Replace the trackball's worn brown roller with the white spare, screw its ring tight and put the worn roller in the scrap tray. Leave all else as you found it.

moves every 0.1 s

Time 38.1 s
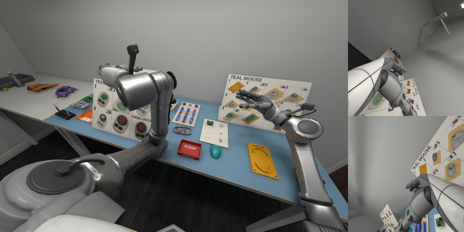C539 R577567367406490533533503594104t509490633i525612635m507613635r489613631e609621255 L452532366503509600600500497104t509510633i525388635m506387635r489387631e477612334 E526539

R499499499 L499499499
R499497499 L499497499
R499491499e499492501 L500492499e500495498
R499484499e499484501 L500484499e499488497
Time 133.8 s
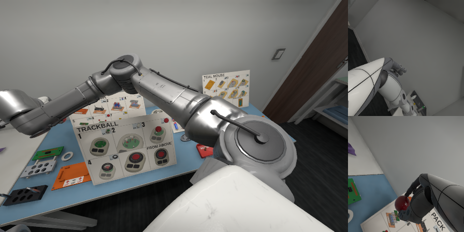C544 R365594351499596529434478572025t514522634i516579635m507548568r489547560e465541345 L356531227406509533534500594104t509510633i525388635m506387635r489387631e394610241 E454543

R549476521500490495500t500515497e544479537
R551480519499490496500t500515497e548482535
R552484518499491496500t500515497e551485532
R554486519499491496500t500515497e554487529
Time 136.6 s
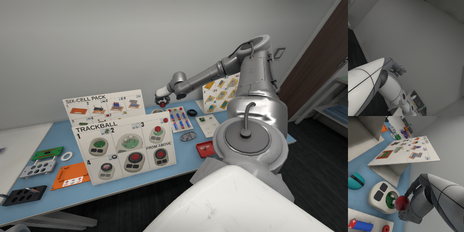C544 R478626416498594533400499496025t514522634i516579635m507548568r489547560e574533365 L355531227406509533533500594104t509510633i525388635m506387635r489387631e393610241 E454543

R474528513503497499500t500515497
R477523504t500515497
R483515499t500515497
R488509497501500500500t500515497
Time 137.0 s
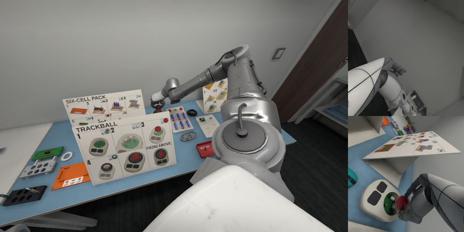C544 R470635418498594535400500494025t514522634i516579635m507548568r489547560e564541370 L356531227406509533533500594104t509510633i525388635m506387635r489387631e394610241 E454543

R494503497t500515497
R497500497t500515497
Rt500515497
Rt500515497
Rt500515497
Rt500515497
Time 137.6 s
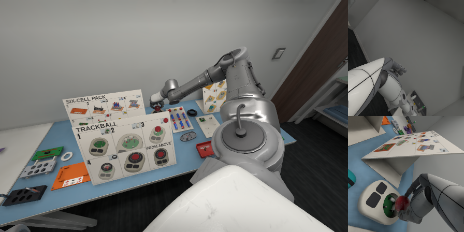C544 R469636418498594535400500494025t514522634i516579635m507548568r489547560e563543370 L355531227406509533533500594104t509510633i525388635m506387635r489387631e393610241 E454543

R499499498t499515497
R498499497t499515497
Rt499515497
Rt499515497
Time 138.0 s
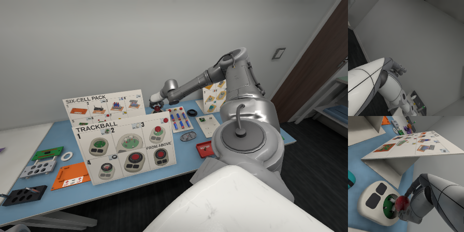C544 R469636418498594535400500494025t514522634i516579635m507548568r489547560e563543371 L355531227406509533533500594104t509510633i525388635m506387635r489387631e394610241 E454543

Rt499515497
Rt499515497
R500500498t499515497
R500506498t499515497
R500513498t499515497
R500517499t499515497
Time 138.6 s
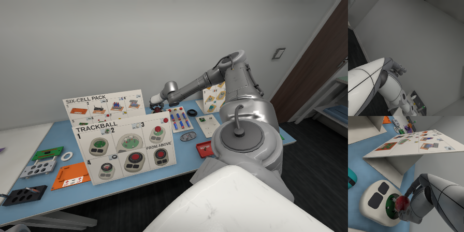C544 R469640418498594535400500494025t514522634i516579635m507548568r489547560e562545371 L355531227406509533533500594104t509510633i525388635m506387635r489387631e394610241 E454543

R500517499t499515497
R500514498t499515497
R500509499t499515497
R501503498501499500500t499515497
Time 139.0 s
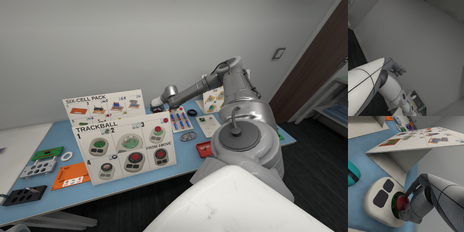C544 R468646418498594535400500494025t514522634i516579635m507548568r489547560e562551371 L355531227406509533533500594104t509510633i525388635m506387635r489387631e393610241 E454543

R500500498t499515497
Rt499515497
Rt499515497
Rt499509499i501492499
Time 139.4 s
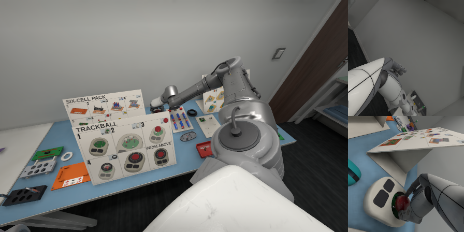C544 R469646418498593536400500493025t514522634i516579635m507548568r489547560e562551371 L355531227406509533533500594104t509510633i525388635m506387635r489387631e394610241 E454543

Rt500501500i500499500
R500500498t500499500i500501500
hold
Rt500499500
R500499499i500501500
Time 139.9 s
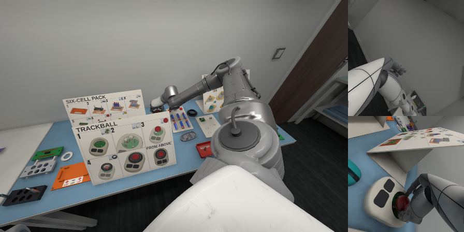C544 R468646418498593536400500493029t513520634i516581635m507548568r489547560e562551371 L355531227406509533533500594104t509510633i525388635m506387635r489387631e393610241 E454543

R500498499t499496500i500504500
R500497499t499492500i500509500m500499505r500498504
R501493498t499491500i500509500m500499506r500499505
R501487498t499495500m500500506r500499506
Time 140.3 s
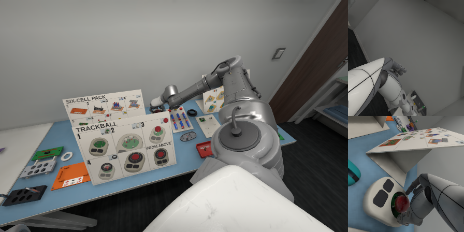C544 R469645418498593536400500493039t512513634i516589635m507547572r489546564e562551371 L355531227406509533533500594104t509510633i525388635m506387635r489387631e394610241 E454543

R506481499499501501500i500502500m500500506r500499506
R518477501497503501500m500500506
R532479503495505501500r500498504
R544487504494507501500m500500502
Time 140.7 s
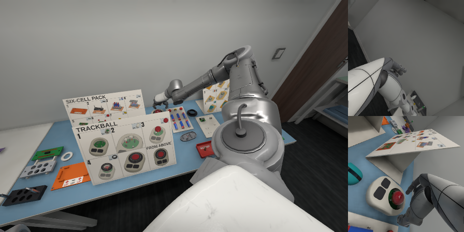C544 R478637419498595531400498498042t512511634i516591635m507547579r489544571e566541369 L356531227406509533533500594104t509510633i525388635m506387635r489387631e394610241 E454543

R547495505493508501500
R539499504494507501500e498471496
R529498504495505501500e496480497
R524499502496504500500e505493496
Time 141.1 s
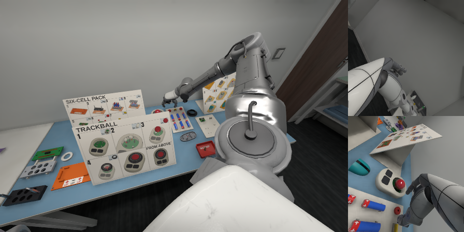C544 R493637422498597524400496507042t512511634i516591635m507547580r489543571e569531366 L355531227406509533533500594104t509510633i525388635m506387635r489387631e394611241 E454543

R526500499495504500500e516505494
R537499502494506500500e524510491
R548498505493507500500e527508488
R554497506492508500500
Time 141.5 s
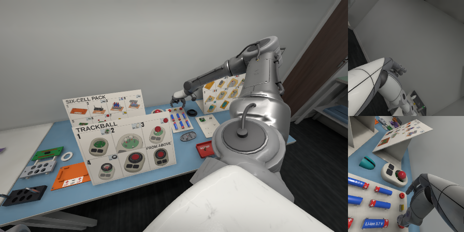C544 R509637423499599516401496516042t512511634i516591635m507547580r489543571e579533362 L355531227406509533533500594104t509510633i525388635m506387635r489387631e393610241 E454543

R552498506492509501500
R550501506492509501500
R546506506492508500500
R537511505493507500500
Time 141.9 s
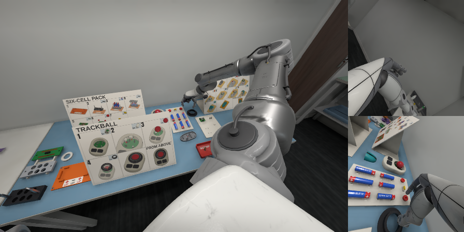C544 R529639426499600505404498528042t512511634i516591635m507547580r489543571e586534358 L355531227406509533533500594104t509510633i525388635m506387635r489387631e393611241 E454543

R527515503494505500500
R518513501496504499500
R511509500498503499500
R506504499
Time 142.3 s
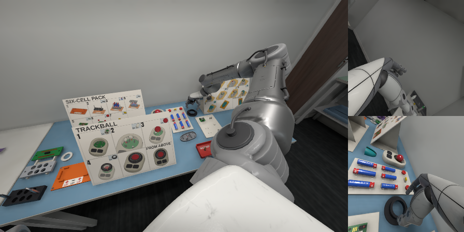C544 R536644426500600500406500533042t512511634i516591635m507547580r489543571e587538359 L355531227406509533533500594104t509510633i525388635m506387635r489387631e393611240 E454543

hold
R500499499500500500500
hold
hold
R500504499
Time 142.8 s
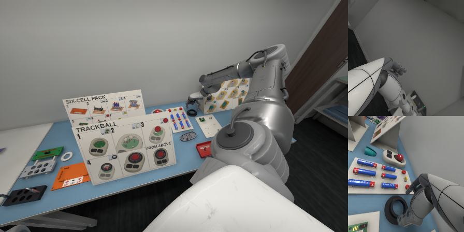C544 R536644426500600500406500533042t512511634i516591635m507547580r489543571e586538359 L355531227406509533533500594104t509510633i525388635m506387635r489387631e393611241 E454543

R500510498
R500515498
R500515499e498517504
R500513499e499515502
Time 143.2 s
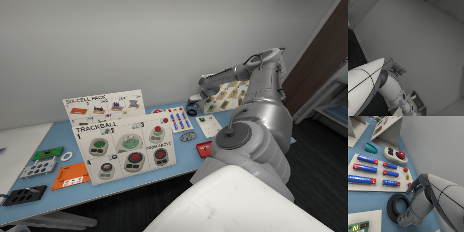C544 R536650426500600500406500533042t512511634i516591635m507547580r489543571e586542360 L355531227406509533533500594104t509510633i525388635m506387635r489387631e393611241 E454543

R500509498e499513503
R500503499e499508502
hold
hold
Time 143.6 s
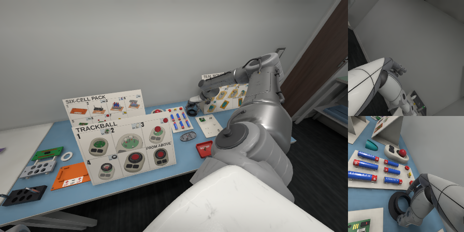C544 R536653426500600500406500533042t512511634i516591635m507547580r489543571e586545360 L355531227406509533533500594104t509510633i525388635m506387635r489387631e393610241 E454543

hold
Ri500496500
Rt500502500i500495500
Ri500495500
Ri500495500
Ri500495500
